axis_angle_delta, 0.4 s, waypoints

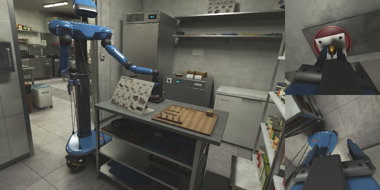R 269 -215 963, 15 0 -99, 8 -100 1, 94. L 609 502 939, 0 0 -100, -100 9 0, 34. Base. Camera 1810 -725 1383, -72 64 -26, 65 76 5

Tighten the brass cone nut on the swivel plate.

right position: 0.0 0.0 0.0
left position: 0.0 0.0 0.0; rotation: 0.00 0.00 1.00 51.4
base: 0.0 0.0 0.0
